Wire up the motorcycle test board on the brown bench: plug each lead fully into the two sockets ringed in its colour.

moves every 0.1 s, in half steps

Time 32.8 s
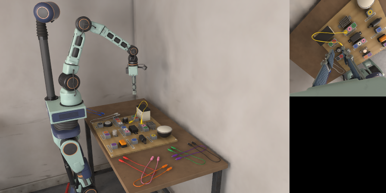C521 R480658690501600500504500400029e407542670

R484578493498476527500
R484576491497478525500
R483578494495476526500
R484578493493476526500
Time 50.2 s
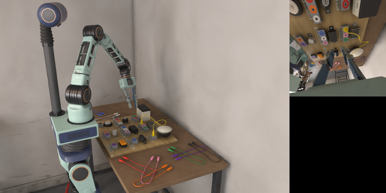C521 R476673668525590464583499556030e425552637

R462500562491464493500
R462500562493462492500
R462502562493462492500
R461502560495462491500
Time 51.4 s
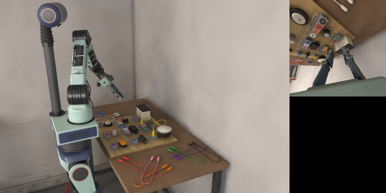C521 R451673709564577492512500599030e404560650

R463528559500462489500
R463548559500462489500
R463562555503462490500
R466574550503460490500
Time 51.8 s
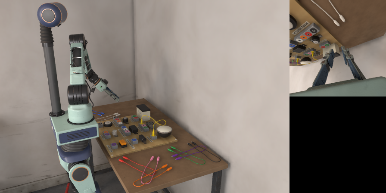C521 R443683722569571512484500599030e396567656

R473576541505462490500
R480576531505462490500
R486572520505462492500
R493560509505466492500
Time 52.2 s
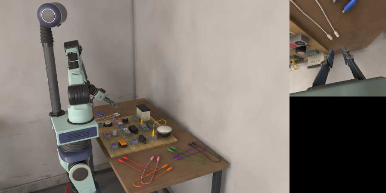C521 R438699729568565533456500590030e386578662

R498548501504472494500
R501534497503480497500
R501518497502490499500e482516503
R499508498502496499500
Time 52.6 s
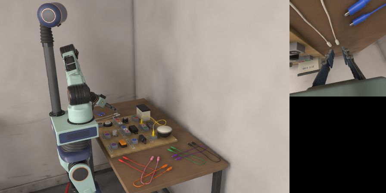C521 R438707729565562545443500582030e379584663

hold
R502500499
hold
hold
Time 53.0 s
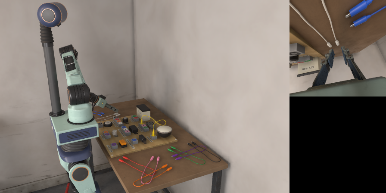C521 R437707729565561546443500582030e379585663

hold
R499506503500500500492
R497512503
R495520504498500501500
R495524504
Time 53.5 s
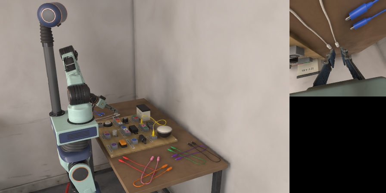C521 R437709730564562545443500582022e379587664

R497522503
R499516503501498502500
R500512500
R502506499500500500500
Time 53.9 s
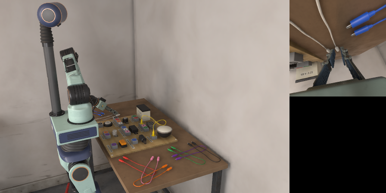C521 R437713730564562546442499582022e379590666

R500502500
R498500501
hold
R500500500500500500478
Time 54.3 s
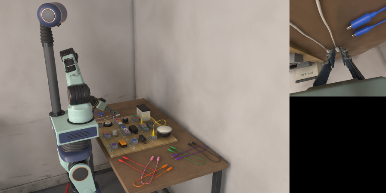C521 R437714730564562545442500582021e378590666

R500500500
hold
hold
hold
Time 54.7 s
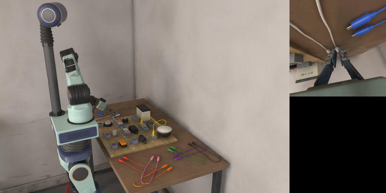C521 R437714730564562545442500582011e378590666

hold
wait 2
R500488500
R500472500499500503500
R504446499494504511500
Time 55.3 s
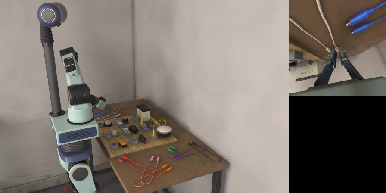C521 R437711730563563545442499582010e379587665

R506426493486508518500
R511414483482510526500
R514412471481510529500
R519416460480510531500
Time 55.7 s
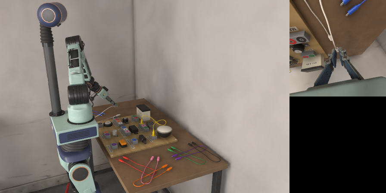C521 R439693727554577534448499585010e395566655

R520426452480510531500
R522444446482510531500
R521460444483510533500
R521480444483510533500
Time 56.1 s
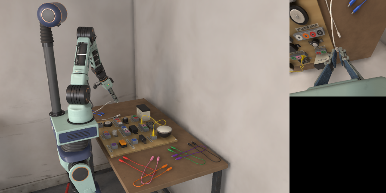C521 R443681715537591520454499589010e416553641

R521494444483510533500
R521500444483510534500
R521502444483510534500
R523502444483510534500
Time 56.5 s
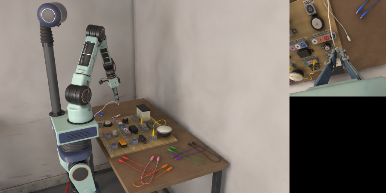C521 R448680703514599506461500592010e431552634

R521502444485510534500
R521502443488512535500
R521504443488510535500
R521504444487510533500
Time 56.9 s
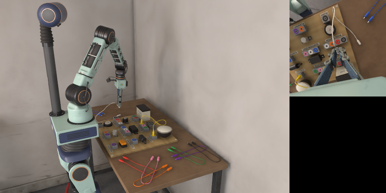C521 R453680691489599497468500595010e445554628

R520506447489510532500
R519516450490510534500
R517528457490510534500e565544496
R513546467490510534500e569558507
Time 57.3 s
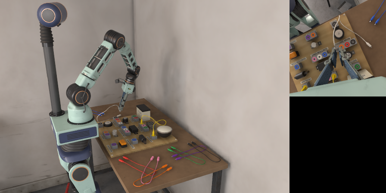C521 R457684680464593491475500597010e459561625

R510558477492510533500e575572511
R508558486495508530500
R505550492495508526500
R501534497498506516500
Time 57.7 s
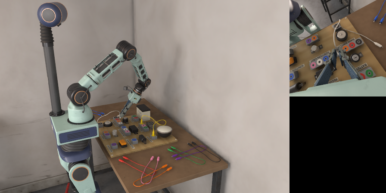C521 R459696676443581489482500598010e474576627

R500520500498504507500
R500508500
R500502500500500500500
hold
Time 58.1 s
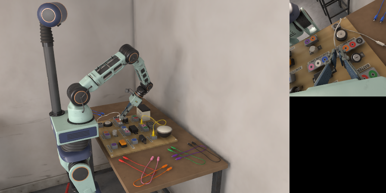C521 R459698676440579490483500599010e476580628

R500500500
hold
R500506500499500503500
R500512500
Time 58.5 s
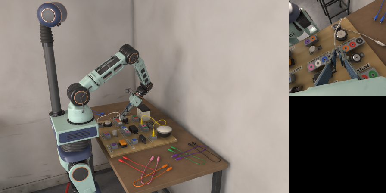C521 R458699676439579490483500599010e476581628

R500514500499500503500
R500514500
R500512500
R500512500
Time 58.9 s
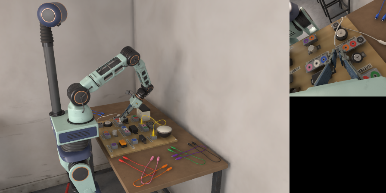C521 R458702676438578489483501599010e478584629

R500516500
R500520500
R500522500
R500522500
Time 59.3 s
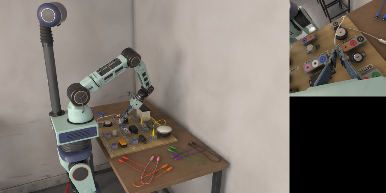C521 R459704677437577489483500599010e479586630

R500522500
hold
hold
R500506500
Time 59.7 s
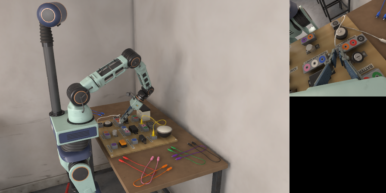C521 R459705677437577489483500599010e479587630

R500498500
R502496499
hold
hold
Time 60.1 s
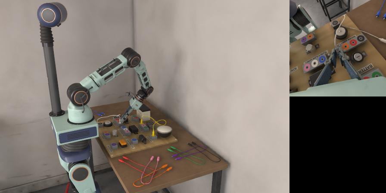C521 R458705676438578489483500599010e478585629

R503496501500500500511
hold
R500498500
hold
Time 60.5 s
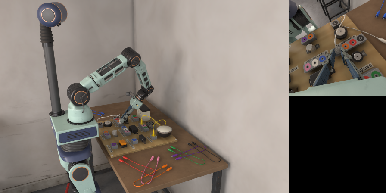C521 R459704677438578489483500599022e478585629

R500498500
R504492500
R510474503
R514448503
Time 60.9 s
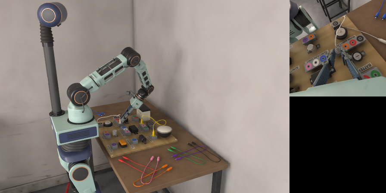C521 R460702677438578489483500599022e478584629

R514428503500498496500
R510420505502494489500
R504430509504490481506e448432492
R496450517507486474500
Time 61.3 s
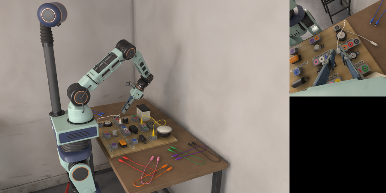C521 R462686678446583489480500598022e470571626

R490470525507484469500
R488484535508484467500
R486494540509484469500
R484498543510484470500
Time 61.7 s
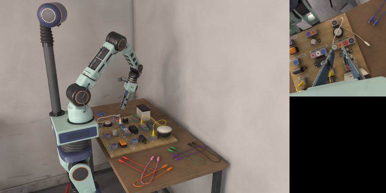C521 R459681685468594489468500595028e458561628

R484498543512486470500
R483496543514486469500
R482496541516484468500
R484498541516484470500
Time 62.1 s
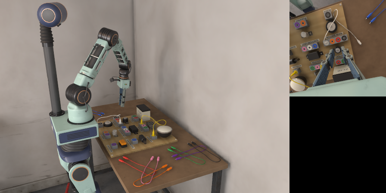C521 R456680694492600496457500590028e446556631

R484498541516486470500
R484498541516486470500
R484500541517484472500
R484500541517484472500
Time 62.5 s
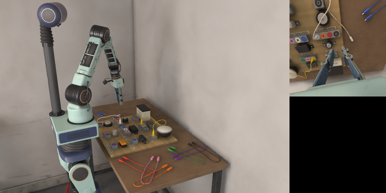C521 R452680704514599509447500585028e435552633

R483500539519486471500
R483500539521486472500
R483508539521484472500
R486522536520486475500
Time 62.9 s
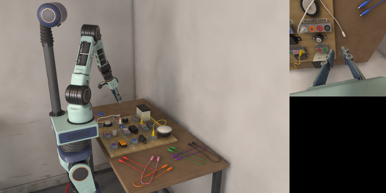C521 R449681712532591526438500578028e420551637

R487530533517488478500
R490532523515490483500e403528538
R495530515512492487500e411530535
R497530510510494487500e437530531
